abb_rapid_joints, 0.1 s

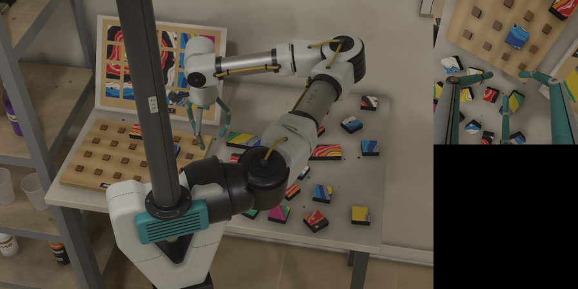R joints 105 52 -106 125 93 -81 103, 500 -187 84, 0 0 -100, 86 -52 0, 68, tips 0 -40 200, 35 20 200, -35 20 199. Torso joints 336. Base. Camera -806 60 1356, 70 -15 -70, -26 -96 -6
MoveAbsJ [105.2,52.0,-105.8,124.8,92.6,-80.7,102.7], vmax, fine, tool0;
g_MoveTo 67.6;
Set_thumb [0.0,-40.3,199.9];
Set_index [34.9,20.0,199.6];
Set_middle [-34.8,20.0,199.5];
Set_torso [336.1];
Set_base [0.0,0.0,0.0];

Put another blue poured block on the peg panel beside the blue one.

MoveAbsJ [105.8,63.2,-106.5,128.1,91.2,-82.9,93.1], vmax, fine, tool0;
g_MoveTo 67.9;
Set_thumb [0.0,-40.5,199.9];
Set_index [35.1,19.8,199.6];
Set_middle [-35.0,20.2,199.5];
Set_base [-0.1,0.2,0.0];
